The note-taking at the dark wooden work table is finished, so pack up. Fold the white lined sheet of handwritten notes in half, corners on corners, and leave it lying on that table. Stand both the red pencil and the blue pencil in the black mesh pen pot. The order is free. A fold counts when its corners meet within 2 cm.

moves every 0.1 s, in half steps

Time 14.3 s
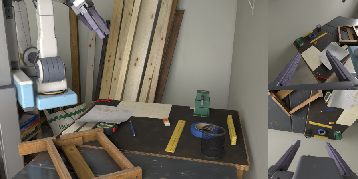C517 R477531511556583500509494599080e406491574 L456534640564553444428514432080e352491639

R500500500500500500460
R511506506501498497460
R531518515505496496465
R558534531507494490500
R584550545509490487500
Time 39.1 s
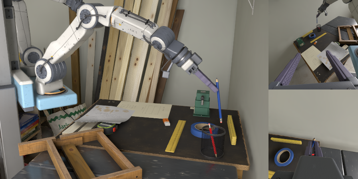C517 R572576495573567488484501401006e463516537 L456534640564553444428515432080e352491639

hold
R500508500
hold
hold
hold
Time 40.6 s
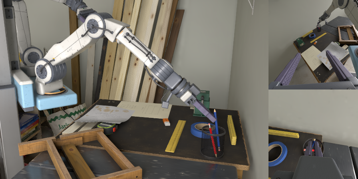C517 R572603495573567488484499401006e469524534 L456534640564553444428515432080e352491639

R500524500
R500512500
hold
hold
R500502500500500500516
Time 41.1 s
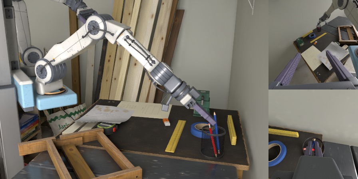C517 R572605495574567488484499401006e470525534 L456534640564553444428515432080e352491639

hold
hold
hold
R500494500
R498476501
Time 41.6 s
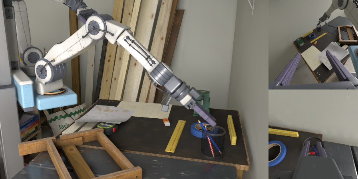C517 R572605495573567488484499401022e470525534 L456534640564553444428514432080e352491639

R495452502500498500500
R483420506503498503500
R466402511511496504500
R434416524522492510500
R402446536531488515500
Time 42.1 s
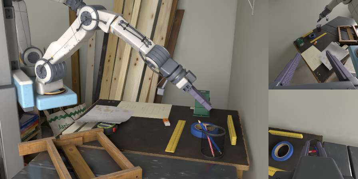C517 R565590498572569494487506401022e463517535 L456534640564553444428514432080e352491639

R382482545539486517500
R372502552542484516500
R367518556545482517500
R366526557543482518500
R364530558543482518500
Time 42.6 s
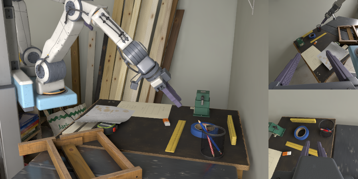C517 R542590507563575520495530405022e451508534 L456534640564553444428514432080e352491639

R364534558541482518500
R363538556540482521500
R365540555539484522500
R365542555537484523500
R365542555535484524500
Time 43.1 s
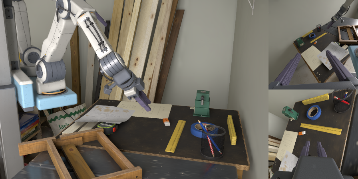C517 R512599519548573548499556417022e444506531 L456534640564553444428514432080e352491639

R364542553531484525500
R362542554530484526500
R361542552530484526500
R363542552529484529500
R363540552527484530500
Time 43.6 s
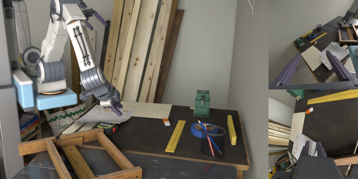C517 R485607529529568567495571430022e440507525 L456534640564553444428514432080e352491639

R363538552526484528500
R365540551524484529500
R368544549523484527500
R393554545520486524500
R421560538515488518500
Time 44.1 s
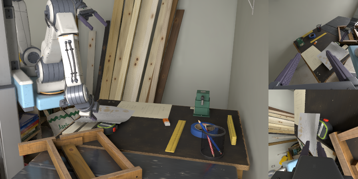C517 R459616539510560580488580441022e437511518 L456534640564553444428514432080e352491639

R454560530
R477552522503496507500
R491534513
R496518506
hold
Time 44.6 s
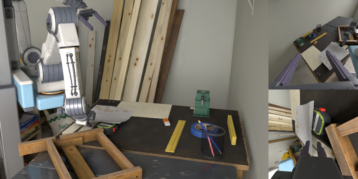C517 R455624542505558581486581443022e440518512 L456534640564553444428514432080e352491639

R500502500
hold
hold
R502500505500500500508
R504500514
R506502523
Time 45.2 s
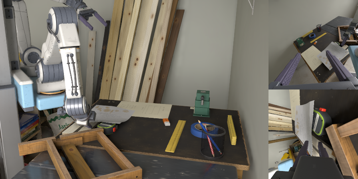C517 R455625544505558581486581443030e440518512 L456534640564553444428515432080e352491639

R508502532
R509504535
R509504535
R508502532
R507502525
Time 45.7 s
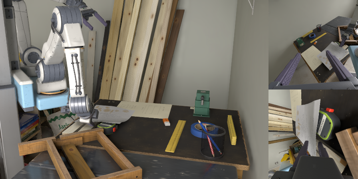C517 R457625550505558581486581443030e443517514 L456534640564553444428515432080e352491639

hold
R502500508
hold
hold
hold
R500500500500500500470
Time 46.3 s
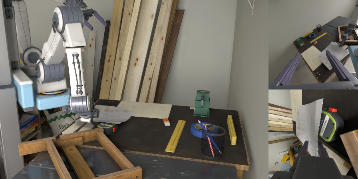C517 R457625552505558581486581443030e444517515 L456534640564553444428515432080e352491639

hold
hold
hold
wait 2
R505486502 L500500500500500500460
R513474505 L500500500500500500460
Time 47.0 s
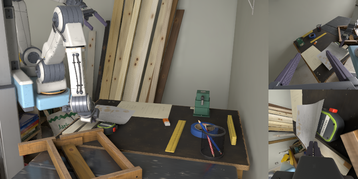C517 R458625552505558581486581443001e444517515 L456534640564553444428515432066e352491639

R532460507497500499500 L500500500500500500460
R554454508494500501500 L500504500500502500480
R584460506488500503500 L505514502505506496500
R607468504483500506500 L510528502509510491500
R614474503475500507500 L517548503516518486500
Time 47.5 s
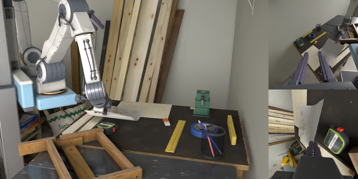C517 R472617553503564577484576437001e447511526 L457537640563553443426518435030e353491640

R606476506464500508500 L521566503521524479500
R588474510458500508500 L521578503526528475500
R571476511454500510500 L519582502528528474500
R551478514454500510500 L515580500530528473500
R533482520454500510500 L514578498529528471500
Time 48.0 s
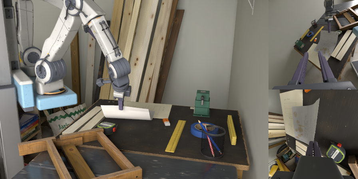C517 R487613555498584555480553418001e449503542 L461552640561553441421541455030e362490645

R518484525454500510500 L513578494529528471500
R510486526454502510500 L511576491528528470500
R507486525452500511500 L510574489528528470500
R507484525452500511500 L511570486528528470500
R507484525452500511500 L513570485528526470500
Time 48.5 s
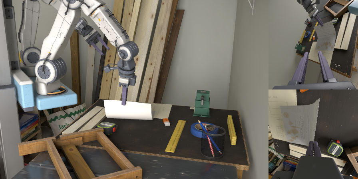C517 R489610560492596528478525406001e444498556 L463566639560552439425562478030e371491650

R507482525455500512500 L515566480527526468500
R507482525454502510500 L517564479526526466500
R507482525454502510500 L517562475526526466500
R505484526452500511500 L521562473526526466500
R508488527453500513500 L520560471524524465500
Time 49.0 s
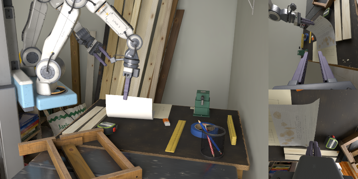C517 R491606566483598493477489403001e444497566 L467580633561549437441581506030e383493654

R507496530453500513500 L522558470524524465500
R508500532452502511500 L523556468523524463500
R508504532454500510500 L524556465523524463500
R508506532454500510500 L524556465522524461500
R509506533454500510500 L523554463519522460500
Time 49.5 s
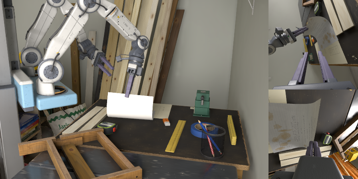C517 R492606572476589462479457412001e452503578 L472592627562543434466590527030e398499657

R507506534452500511500 L523552463518522459500
R508506536452500511500 L525550462518520459500
R508506536452500511500 L526550460518520459500
R508510542452500511500 L531554453517520459500
R511516552452498511500 L537558446515518460500
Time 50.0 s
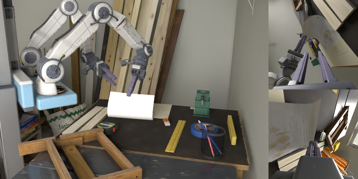C517 R494608579470570435484429431001e463515593 L477602618563534430497591541030e414509658

R514530569454496510500 L543556441510512469500
R515542581454494510500 L545552440508508479500
R512544580460494509500 L541542446
R509540568468496508500 L533532456
R504526542 L521518473
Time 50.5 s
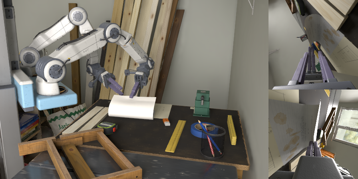C517 R497615594468547418491412453001e471538611 L485612608563529428509589544030e427521652

R503514521492498502500
R501504506
hold
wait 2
L502504495
L505506487
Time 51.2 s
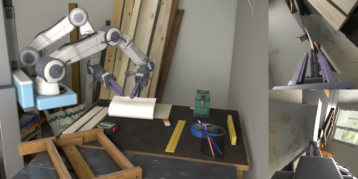C517 R497616596469545416491411455001e471543613 L486612607563529428509589545030e428522651

L511512475
L514514467
L516518462
L517518461
L516516467
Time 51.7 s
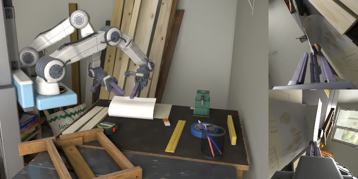C517 R497616596469545417491411455001e471542613 L489615601563529428509589545030e431525646

L513512474
hold
L503504492
hold
hold
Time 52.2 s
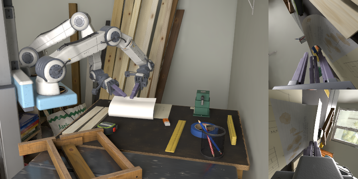C517 R497616596469545417491411455001e471542613 L490617597563529428509589545030e432527643

hold
L500500500500500500470
hold
hold
hold
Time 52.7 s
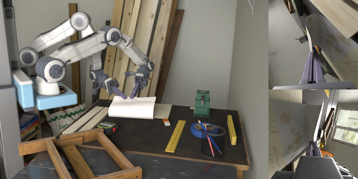C517 R497616596469545417491411455001e471543613 L491617597563529428510589544002e432527643

hold
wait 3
R500500500498500501520
hold
R500500500
hold
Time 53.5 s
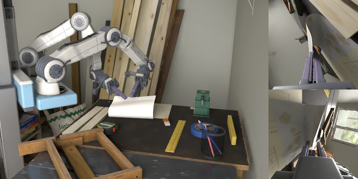C517 R497616596469545416491411456021e471543613 L491617597563529428509589545002e432527643

hold
hold
R502494510
R511484528502502499500
R517470538507508497500
R522456538515516495500
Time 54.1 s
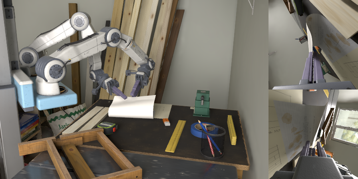C517 R498614599468546417490411455021e471544614 L491617597563529428509589545002e432527643

R521448526523526494500
R519448513529532491500
R513456499531536490500
R507470486532536492500
R499482478532536492500
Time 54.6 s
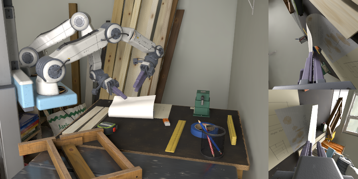C517 R502605601455562435475422443021e473537606 L491617597563529428509589545002e432527643

R497490475533536491500
R496492473533538490500
R496492473533538490500
R496494471531536490500
R496494473533536491500
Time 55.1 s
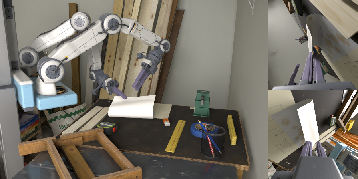C517 R501604597447575461457437436021e473526593 L491617597563529428509589545002e432527643

R496494473533536491500
R498492472533536491500
R498492472531536490500
R498492472531536490500
R497494475533536490500
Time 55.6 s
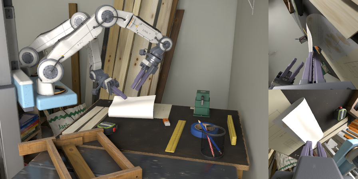C517 R500602591447584496435456438021e470517579 L491617597563529428509589545002e432527643

R495500476533536491500
R494504477533536491500
R492508477532536492500
R491510476531538490500
R491510476531538490500
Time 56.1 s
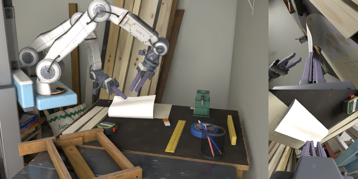C517 R499603586455585528419474448021e465511567 L491617597563529428509589545002e432527643

R491510476533536490500
R492508477533536491500
R494508477533536491500
R493508475533536491500
R495508474531536490500
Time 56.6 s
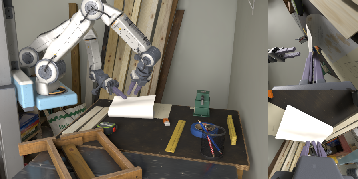C517 R498605581469578554407488465021e461508556 L491617597563529428509589545002e432527643

R495508474531536490500
R495506476529534491500
R495506478525528493500
R497502484517520494500
hold
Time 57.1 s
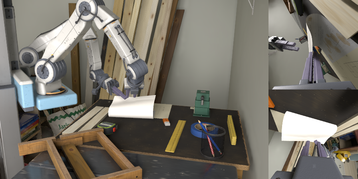C517 R497606576490566575401499487021e459509546 L491617597563529428509589545002e432527643

hold
R500500500
hold
hold
R500508509500500500478 L500510509502498499500
R499518518 L500524520504496500500
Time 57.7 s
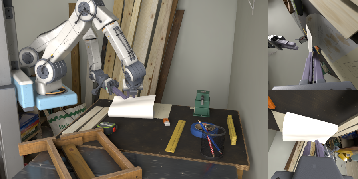C517 R497607576492565576401500489000e459509546 L490618598563530429509589545002e432527643

R501532530 L499542536508492498500
R502542539 L498554545512490497500
R503548545 L498554545512490497500
R504550542 L500546538510492498500
R503550525 L498528525
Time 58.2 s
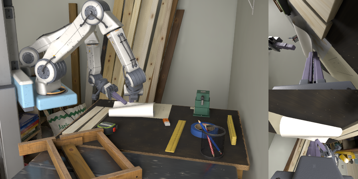C517 R497616584491564576401500489000e464512548 L490627605568533435508585551002e435533647

R500552504 L499514512504498500500
R498552490
R496552482
R497550479 L500500500
R497550479
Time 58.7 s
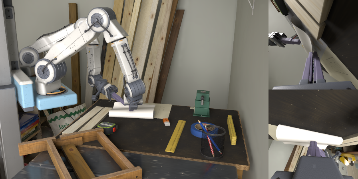C517 R497626582492564576401500489000e470519545 L490628606568534435507585552002e436534647

R499542483
R499536487
R498530490
R499526494
R498518496
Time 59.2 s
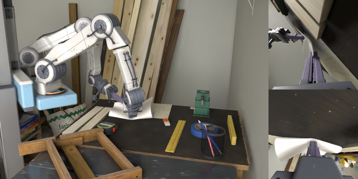C517 R496633580492564576401500489000e473525542 L490628606568534435507585552002e436534647

R501504497
R504472498
R513446499
R538442496
R565462492
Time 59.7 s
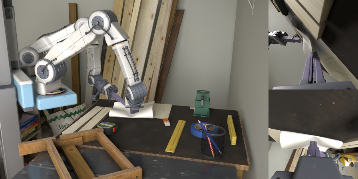C517 R500626579492565576401500489000e471521543 L490628606568534435508585552002e436534647

R583492489501500502500
R582514487
R559532489
R533542490
R513540494
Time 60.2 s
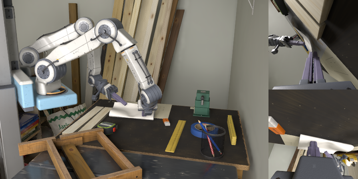C517 R512630577491564576401499489000e477529543 L490628606568534435507585552002e436534647

R503532497
R502520499
R498504501
R490470502
R474442505
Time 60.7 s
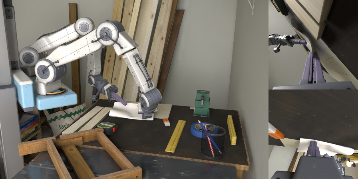C517 R512631577491564576401500489000e478531542 L490628606568534435507585552002e436534647

R442440509
R412462514
R390484519
R382496521
R379506520
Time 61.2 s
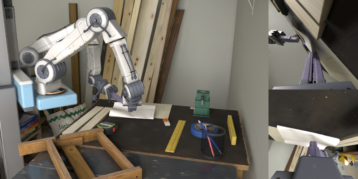C517 R493625580492564576401500489000e469519543 L490628606568534435508585552002e436534647

R387516517
R416530510
R452542502
R479544498
R492536497
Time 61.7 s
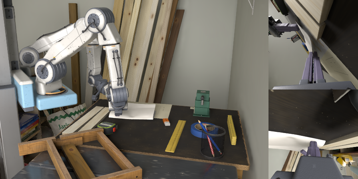C517 R480632581492564576401500489000e468519541 L490628606568534435507585552002e436534647

R497522499
R499506498
R500474500
R500448500
R500448500
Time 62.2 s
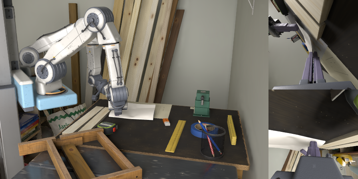C517 R480629581492564576401500489000e467519541 L490628606568534435508585552002e436534647

R500466500
hold
hold
hold
hold
R498488490500500500540 L500500500500500500520
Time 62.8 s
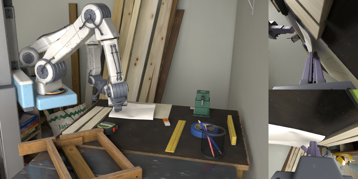C517 R480626581491564576401500489000e465515542 L490628606568534435507585552002e436534647

R494474477500500500540 L499500503
R489454457500500500540 L495496518
R482440442502500499540 L488486536
R480430432 L482466557506500499500
R477428429 L476446568511500499500
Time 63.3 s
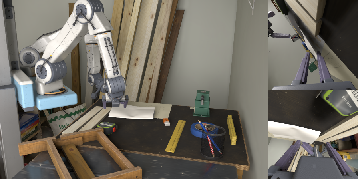C517 R478617573492564577401500489080e457510539 L489626611568534436507585553022e434532651

R477426429 L474422564519500498500
R477426429 L475408555523500496500
R476426428 L477398546526500495500
R477428429 L478396543527500496500
R479438439498498501500 L482410537525500497500
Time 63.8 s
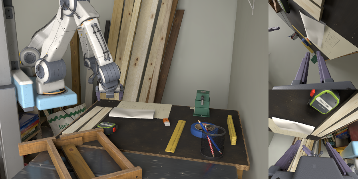C517 R473602558492564577401501489080e445503538 L484609622569542441509575565022e418512655

R483450453 L485428529519500498500
R489470472 L490456518513500499500
hold
L499492503
hold
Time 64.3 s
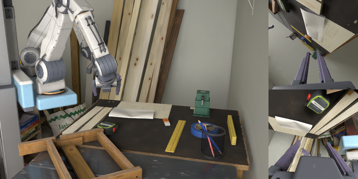C517 R471596552491564576401500489080e441501538 L482599626570547445510569572022e406503654

hold
hold
hold
hold
hold
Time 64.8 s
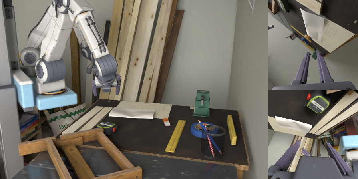C517 R471596552491564576401500488080e441501538 L482599626570547445510569572022e407503654

hold
hold
